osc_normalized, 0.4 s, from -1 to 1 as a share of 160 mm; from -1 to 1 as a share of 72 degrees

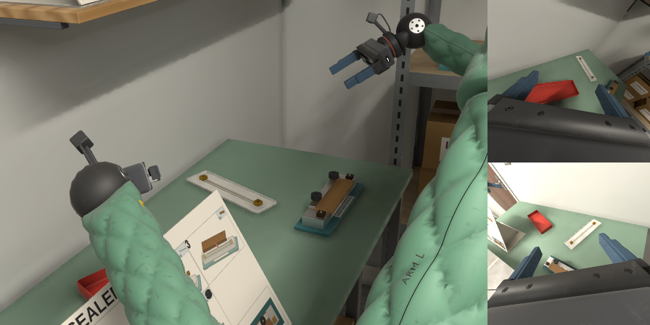R 615 -402 1153, 64 59 -48, 68 -73 1, 110. L 723 274 1125, 58 -72 -38, -70 -68 23, 110. Base. Camera 26 920 1584, 51 -75 -42, -84 -55 -3

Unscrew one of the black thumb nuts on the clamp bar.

[-0.018, 0.002, 0.011, -0.003, 0.000, 0.000, -1.00, -0.018, 0.003, 0.011, -0.002, 0.000, 0.000, -1.00, 0.122, 0.291, 0.099]
